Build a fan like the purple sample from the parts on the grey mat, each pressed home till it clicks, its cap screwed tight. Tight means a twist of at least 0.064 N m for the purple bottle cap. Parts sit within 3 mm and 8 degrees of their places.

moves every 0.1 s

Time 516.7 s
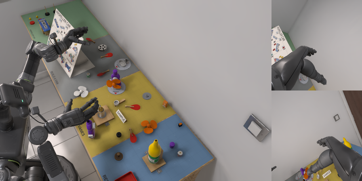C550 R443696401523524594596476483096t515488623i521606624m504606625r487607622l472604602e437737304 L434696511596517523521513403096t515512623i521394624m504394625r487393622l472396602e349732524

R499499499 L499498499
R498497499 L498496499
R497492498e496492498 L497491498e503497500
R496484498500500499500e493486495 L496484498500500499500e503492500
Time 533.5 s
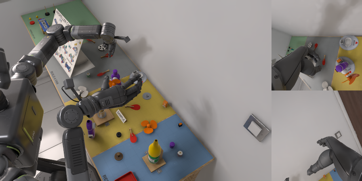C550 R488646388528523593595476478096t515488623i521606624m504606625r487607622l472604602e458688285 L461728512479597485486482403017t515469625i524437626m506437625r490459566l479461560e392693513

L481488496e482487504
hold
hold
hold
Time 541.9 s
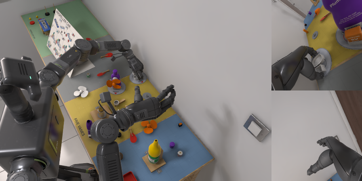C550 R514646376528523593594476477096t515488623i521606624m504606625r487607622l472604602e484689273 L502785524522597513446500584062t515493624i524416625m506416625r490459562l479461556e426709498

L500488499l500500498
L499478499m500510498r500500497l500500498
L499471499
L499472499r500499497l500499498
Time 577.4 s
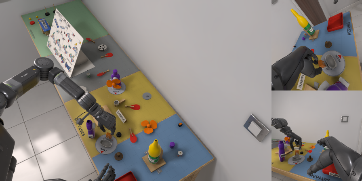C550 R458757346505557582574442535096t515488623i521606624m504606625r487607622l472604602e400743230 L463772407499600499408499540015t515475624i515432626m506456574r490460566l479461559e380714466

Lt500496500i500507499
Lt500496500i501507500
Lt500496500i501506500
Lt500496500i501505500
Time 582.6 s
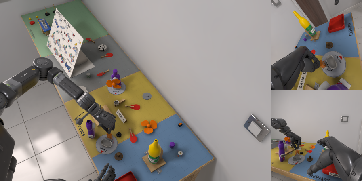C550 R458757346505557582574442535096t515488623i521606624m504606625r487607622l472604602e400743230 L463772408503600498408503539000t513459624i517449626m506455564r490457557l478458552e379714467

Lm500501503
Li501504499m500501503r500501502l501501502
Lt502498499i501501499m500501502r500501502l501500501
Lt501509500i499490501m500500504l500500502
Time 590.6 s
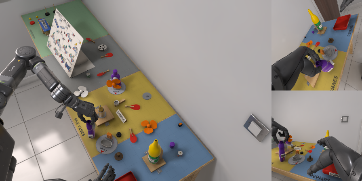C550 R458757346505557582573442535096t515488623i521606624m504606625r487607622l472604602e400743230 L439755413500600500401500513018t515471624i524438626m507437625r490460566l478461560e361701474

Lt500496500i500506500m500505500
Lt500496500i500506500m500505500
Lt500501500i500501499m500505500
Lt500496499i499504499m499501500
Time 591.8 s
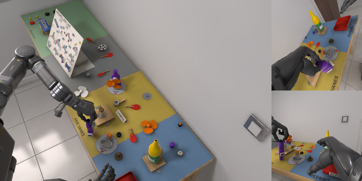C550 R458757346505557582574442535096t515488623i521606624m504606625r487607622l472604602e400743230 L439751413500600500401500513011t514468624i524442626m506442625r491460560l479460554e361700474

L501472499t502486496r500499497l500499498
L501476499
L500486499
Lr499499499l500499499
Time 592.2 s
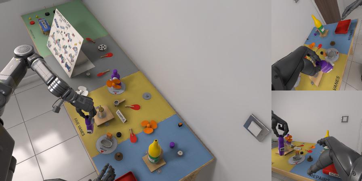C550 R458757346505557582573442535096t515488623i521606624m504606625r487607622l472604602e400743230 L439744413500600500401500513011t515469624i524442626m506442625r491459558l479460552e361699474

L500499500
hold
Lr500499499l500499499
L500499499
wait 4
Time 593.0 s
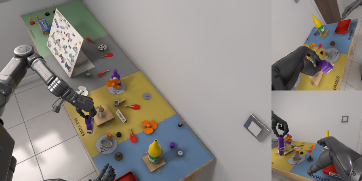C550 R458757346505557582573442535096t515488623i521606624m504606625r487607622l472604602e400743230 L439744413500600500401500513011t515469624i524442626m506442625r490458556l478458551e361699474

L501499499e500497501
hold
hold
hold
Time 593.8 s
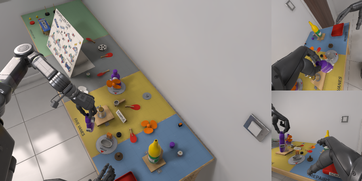C550 R458757346505557582573442535096t515488623i521606624m504606625r487607622l472604602e400743230 L441737411500600501405499531011t515469624i524442626m506442625r490458556l478458551e363697474

L511474492500530501500
L511479491500531501500t502485496i498510497r500499499
L512485491499531500500
L511489491499531500500t503483495i498511496m500507497
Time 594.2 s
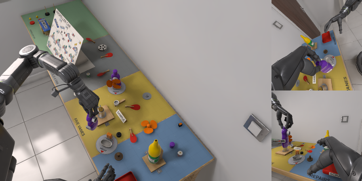C550 R458757346505557582574442535096t515488623i521606624m504606625r487607622l472604602e400743230 L446730408499600500425499566011t515469624i524443626m506442625r490457556l478458551e369698473

L511492492500532500500t503481494m500508497
L511494492500532501500i498512495
L511497491500531501500e532505489
L511499491500531500500
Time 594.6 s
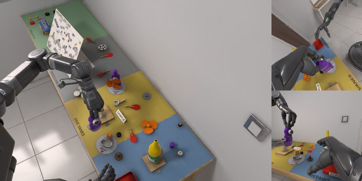C550 R458757346505557582574442535096t515488623i521606624m504606625r487607622l472604602e400743230 L449728406498600500453499588011t515469624i525443626m507442625r490457556l478458551e380701469

L511502491500531500500
L511504492500531500500
L510507492500531501500
L510510492500531501500
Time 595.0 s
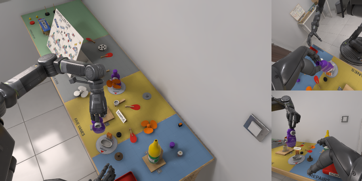C550 R459757346505557582574442535096t515488623i521606624m504606625r487607622l472604602e400743230 L454730402498600501497499600011t515469624i525444626m507442625r490457556l478458551e393703463

L510514491499531501500
L511517491499531500500
L510523491499531500500e530507475
L509528492500530500500e528507475
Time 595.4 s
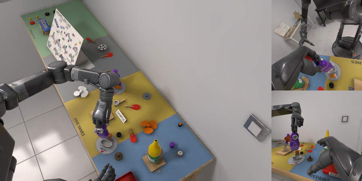C550 R459757346505557582574442535096t515488623i521606624m504606625r487607622l472604602e400743230 L458736400497600500532501595011t515469624i525444626m507442625r490457556l478458551e404707454

L507530494500525501500t504480493e522508478
L505527495500519500500
L502517497500511500500
L500506499
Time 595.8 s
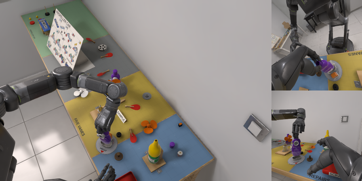C550 R459757346505557582574442535096t515488623i521606624m504606625r487607622l472604602e400743230 L460747397496600501557501582011t515468624i525443626m507442625r490457556l478458551e411710447

hold
hold
hold
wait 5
L498498500
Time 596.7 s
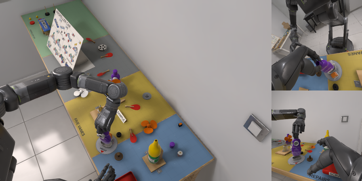C550 R459757346505557582574442535096t515488623i521606624m504606625r487607622l472604602e400743230 L460747398497600501557501582011t516468624i525443626m507442625r490457556l478458551e411710447

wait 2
L499499500
hold
L499500500
L498505500499500499500
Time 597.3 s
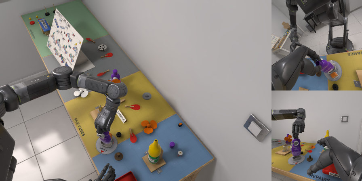C550 R459757346505557582574442535096t515488623i521606624m504606625r487607622l472604602e400743230 L460747398497600501557501582011t516468624i525443626m507442625r490457556l478458551e411710447

L498509500498499498500
L498508500
hold
L499500500
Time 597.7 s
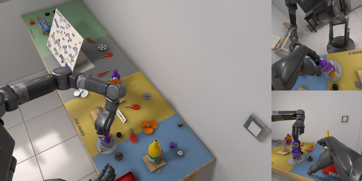C550 R459757346505557582574442535096t515488623i521606624m504606625r487607622l472604602e400743230 L460750398498600499556502583011t516468624i525443626m507442625r490457556l478458551e409711448

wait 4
L499499499
L499500499
L499503499
L499505499500500499500
L499505499
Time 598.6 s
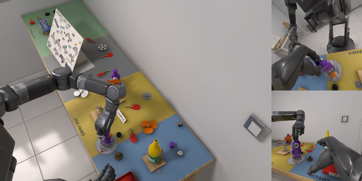C550 R459757346505557582574442535096t515488623i521606624m504606625r487607622l472604602e400743230 L460751398498600499556502583011t516468624i525443626m507442625r490457556l478458551e409712448

L499504500
hold
hold
hold
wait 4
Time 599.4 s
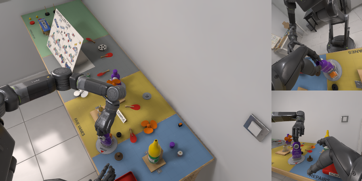C550 R459757346505557582574442535096t515488623i521606624m504606625r487607622l472604602e400743230 L460752398499600499556501583011t516468624i525443626m507442625r490457556l478458551e409713448

L499501499t504480493i496513495m499508496
L499504499
L499506499
L499507500
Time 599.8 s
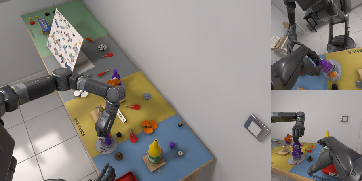C550 R459757346505557582574442535096t515488623i521606624m504606625r487607622l472604602e400743230 L460754398499600499556501583011t516469624i524442626m506442625r490457556l478458551e409713448

L498509501
L498512501
L498514502
L499517502501501501500t501480493i498511496
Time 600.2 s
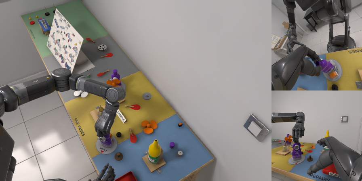C550 R458757345505557582573442535096t515488623i521606624m504606625r487607622l472604602e400743230 L460754397500600498556501583011t516470624i524444625m506443624r490457556l478458551e409714448

hold
L499517502
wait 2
L498518502
L498519502
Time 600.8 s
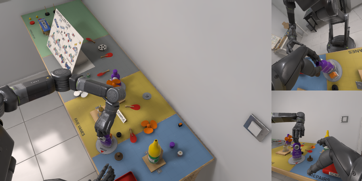C550 R458757345505557582573442535096t515488623i521606624m504606625r487607622l472604602e400743230 L459754397499600499556502583011t516471624i524444625m506445624r490457556l478458551e409714448

L498520502
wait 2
L499514502
L499509502t502476493m499506498
L499504501
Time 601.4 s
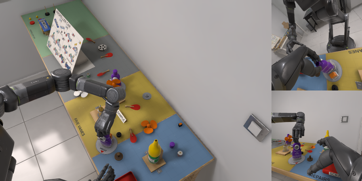C550 R458757345505557582573442535096t515488623i521606624m504606625r487607622l472604602e400743230 L459754397499600499556501583011t516471624i524444625m506445624r490457556l478458551e409714448

L499500500
L498495499m500507497
L498491498
L499491499t501482494m500507496
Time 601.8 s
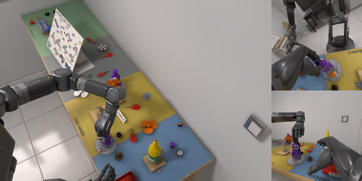C550 R459757346505557582574442535096t515488623i521606624m504606625r487607622l472604602e401743230 L459753397498600500557501582011t516469624i525443626m506443625r490457556l478458551e409714448

Lt501486496i497509497m500506497
L499498499
hold
hold
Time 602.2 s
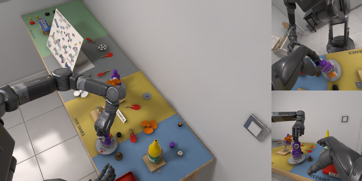C550 R459757346505557582574442535096t515488623i521606624m504606625r487607622l472604602e400743230 L459752397499600500557501582012t515470625i524443626m506443625r490457556l478458551e409713448

hold
hold
hold
L499503500
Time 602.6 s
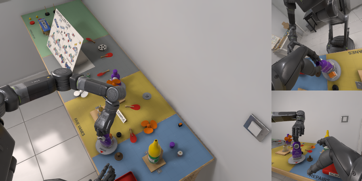C550 R459757346505557582574442535096t515488623i521606624m504606625r487607622l472604602e400743230 L459752397499600500557501582012t515470625i524443626m506443625r490457556l478458551e409713448

L499507500t501488497i499507498m500505498
Lt500496499i500502499m500502499
Lt500501500i500499500m500499500
L499498500t500501500i499498500m500499500
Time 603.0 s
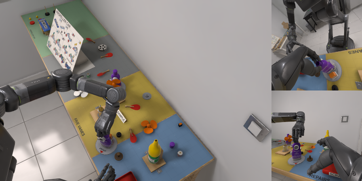C550 R459757346505557582574442535096t515488623i521606624m504606625r487607622l472604602e400743230 L459754397498600499557501582015t515471625i524442626m506442625r490457556l478458551e409714447

Lt500502500i499498500m500498500
L499497500t500502500i500498500m500498500
L499496499t500505500i500493500m500493500r500501501l500501501e500495501
L499492499t500509500i500488500m500488500r500501502l500500503
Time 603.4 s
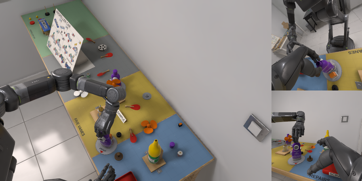C550 R459757346505557582574442535096t515488623i521606624m504606625r487607622l472604602e400743230 L459753397499600500557501582020t515474625i524438626m506439625r490457556l478458551e409713448

L499487500t500506499i500489499m500489500r500501505l500501504
L499479500t500502499r500501504l501502506
L499473500r500501507
L499474500l500500502
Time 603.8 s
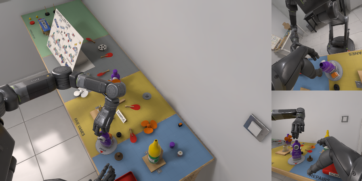C550 R459757346505557582574442535096t515488623i521606624m504606625r487607622l472604602e400742230 L459745397499600500557501582036t515479624i524427625m506428625r490459563l479460558e410710448

L498481500r500501504l500500502
L499489500
Ll501501502
L499499500
hold
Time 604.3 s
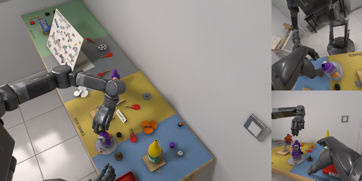C550 R459757346505557582574442535096t515488623i521606624m504606625r487607622l472604602e400742230 L459741397499600500557501582036t515479624i524427625m506428625r490460566l479461560e410708448

hold
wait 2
R499488500
R498474500
R498456499
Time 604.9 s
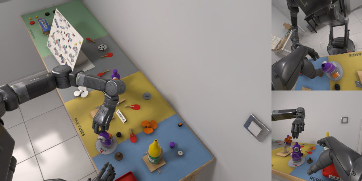C550 R458751346505557582574442535096t515488623i521606624m504606625r487607622l472604602e401742229 L459742397499600500557501582036t515479624i524427625m506428625r490460566l479461560e410708448

R498445499
R498438499
R497438499
R498448499
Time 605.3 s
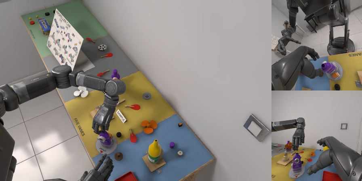C550 R458732345505557582574442535096t515488623i521606624m504606625r487607622l472604602e406736228 L459742397499600500557501582036t515479624i524427625m506428625r490460566l479461560e410708448

R498461499
R498478500501500501500
hold
hold
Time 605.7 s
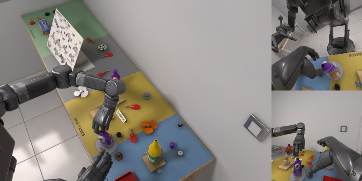C550 R458721345505556582574443535096t515488623i521606624m504606625r487607622l472604602e409733228 L459742397499600500557501582036t515479624i524427625m506428625r490460566l479461560e410708448

hold
B501500500
B507503500
B517508500
B531515500
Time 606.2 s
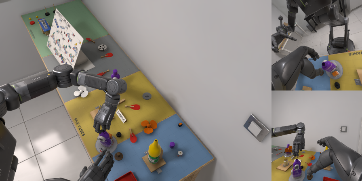C550 R460721347505556583574442535096t515488623i521606624m504606625r487607622l472604602e412733230 L462741399499600500557501582036t515479624i524427625m506428625r490460566l479461560e413708449

R504501503499500500500 B543520500
B552524501
B556526501
B560528501
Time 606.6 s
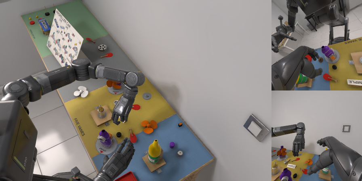C550 R482722360505557582574443535096t515488623i521606624m504606625r487607622l472604602e431733241 L484742412498600500556501583036t515479624i524427625m506428625r490460566l479461560e432708460

B559527500
B554525500
B546522500
B537517500
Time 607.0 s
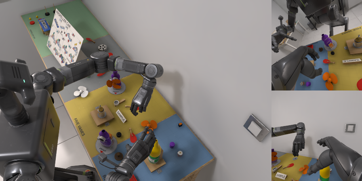C550 R503722372505557582574443535096t515488623i521606624m504606625r487607622l472604602e452733253 L505742424498600499556502583036t515479624i524427625m506428625r490460566l479461560e453708474

B525511500
B512505500
hold
hold
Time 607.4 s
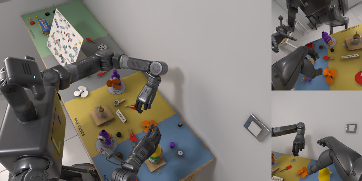C550 R507721374505557582574442535096t515488623i521606624m504606625r487607622l472604602e458733257 L508741426499600499556501583036t515479624i524427625m506428625r490460566l479461560e459708478

hold
hold
hold
hold
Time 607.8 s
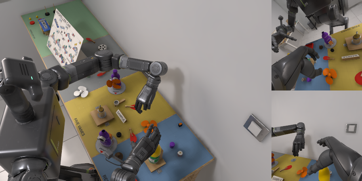C550 R507722374505557582574443535096t515488623i521606624m504606625r487607622l472604602e458733257 L508742426498600500556501583036t515479624i524427625m506428625r490460566l479461560e459708477

hold
hold
hold
hold
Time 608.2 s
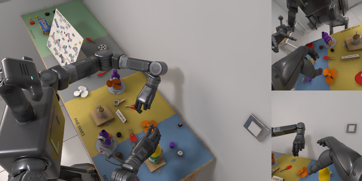C550 R507722374505557582574443535096t515488623i521606624m504606625r487607622l472604602e458733257 L508741426499600500556501583036t515479624i524427625m506428625r490460566l479461560e459708477

hold
Lt500500501
Lt500506502i499493502m499507497
Lt500517502i496481502m499521482
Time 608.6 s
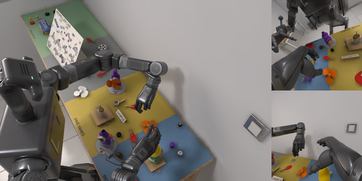C550 R507722374505557582574443535096t515488623i521606624m504606625r487607622l472604602e458733257 L508742426499600500556501583040t515483625i523423627m506432623r490460566l479461560e459708477

Lt500526500i494473500m499525465
Lt500526497i494476496m500519459
Li495486497m501508473
Lm501501487
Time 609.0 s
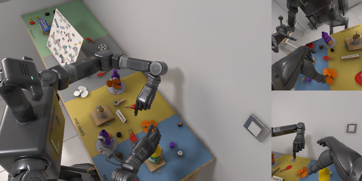C550 R507722374505557582574443535096t515488623i521606624m504606625r487607622l472604602e458733257 L508742426499600500556501583070t515510623i516395624m506456579r490460566l479461560e459708477

Lm501501494
Lm500500496
hold
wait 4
L503501498500497499500t500497501i500503501
